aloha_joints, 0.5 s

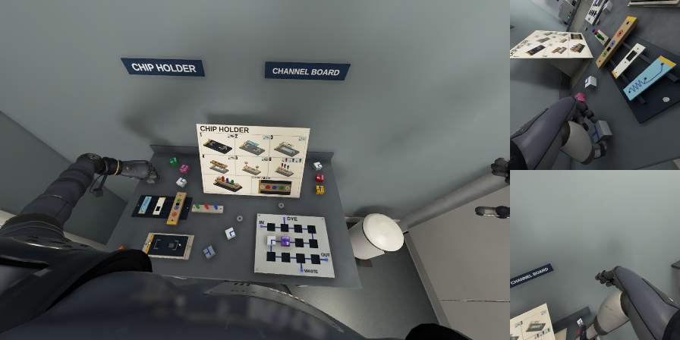R joints -2 24 63 133 83 -88 38, 378 -392 411, 51 72 -47, 86 -47 22, 96, tips 15 -12 123, 21 106 124, 4 106 125, -13 107 122, -28 104 102. L joints 10 57 -9 50 106 -68 -125, 450 571 24, 34 10 -94, -29 96 0, 23, tips 16 -20 124, 15 -73 125, 7 -43 74, -10 -40 66, -21 -39 60. Torso joints 847. Base. Head 12 54. Camera 122 15 698, 57 12 -81, 21 -98 0
[0.178, 0.986, -0.164, 0.878, 1.859, -1.192, -2.189, 0.24, 0.016, -0.020, 0.124, 0.015, -0.073, 0.125, 0.007, -0.043, 0.074, -0.010, -0.040, 0.066, -0.021, -0.039, 0.060, -0.040, 0.427, 1.099, 2.325, 1.443, -1.536, 0.662, 1.00, 0.015, -0.012, 0.123, 0.021, 0.106, 0.124, 0.004, 0.106, 0.125, -0.013, 0.107, 0.122, -0.028, 0.104, 0.102, 0.847, 0.000, 0.000, 0.000, 0.210, 0.951]

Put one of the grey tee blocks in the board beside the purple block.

[0.177, 0.986, -0.164, 0.879, 1.858, -1.189, -2.189, 0.15, 0.015, -0.025, 0.124, 0.015, -0.067, 0.125, 0.007, -0.043, 0.073, -0.010, -0.040, 0.066, -0.021, -0.039, 0.059, -0.040, 0.427, 1.099, 2.324, 1.443, -1.536, 0.662, 1.00, 0.015, -0.012, 0.123, 0.021, 0.106, 0.124, 0.004, 0.106, 0.125, -0.013, 0.107, 0.122, -0.028, 0.104, 0.102, 0.847, 0.000, 0.000, 0.000, 0.209, 0.949]
